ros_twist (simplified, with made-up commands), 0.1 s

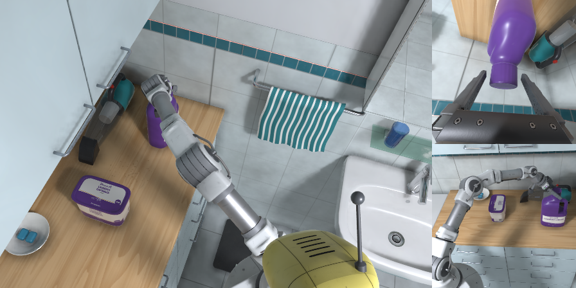R 791 15 266, 59 -35 -73, 51 86 0, 80. Camera -150 408 1388, 47 -33 -82, -47 -88 8

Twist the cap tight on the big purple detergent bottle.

twist: {linear: {x: -0.045, y: 0.025, z: 0.053}, angular: {x: 0.00, y: 0.00, z: 0.00}}
gripper: {position: 0.080}
